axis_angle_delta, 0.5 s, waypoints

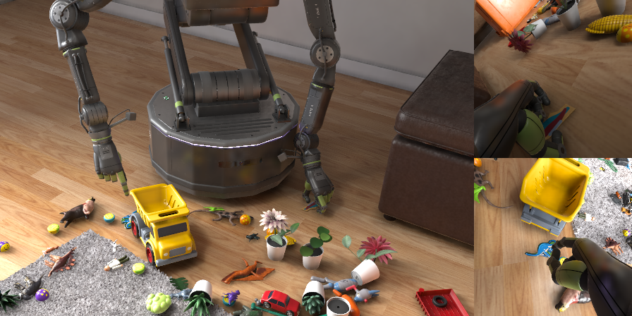R 181 -376 111, -32 10 -94, 94 13 -30, 0, tips 33 78 94, 29 110 121, 5 40 64, -10 37 59, -22 37 54. L 301 238 -2, 3 -3 -100, -97 -24 -2, 30, tips 16 -16 107, 16 -78 108, 6 -44 74, -10 -40 66, -21 -39 60. Camera 1688 -387 1119, -82 21 -53, 23 97 3

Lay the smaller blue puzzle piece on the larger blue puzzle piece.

right position: 0.0 0.0 0.0; thumb: 0.0 0.0 0.0; index: 0.0 0.0 0.0; middle: 0.0 0.0 0.0; ring: 0.0 0.0 0.0; little: 0.1 0.0 0.0
left position: 0.0 0.0 -0.2; rotation: 0.19 -0.96 -0.23 0.2; gripper: 2.3; thumb: 0.1 -0.5 -0.1; index: 0.1 0.5 0.0; middle: 0.0 0.0 0.0; ring: 0.0 0.0 0.0; little: 0.0 0.0 0.0
